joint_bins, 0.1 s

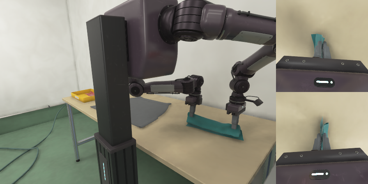R joints 76 43 -107 92 -65 -10 42, 449 -215 64, -3 0 -100, -99 -10 3, 4. L joints 15 2 -49 87 47 -105 -82, 422 20 64, -4 7 -100, 99 13 -3, 3. Torso joints 835. Base. Camera -369 -570 455, 55 80 -24, 82 -57 -5

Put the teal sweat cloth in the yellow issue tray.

128 128 128 128 128 128 128 4 128 128 127 128 130 128 127 3 135 128 128 128
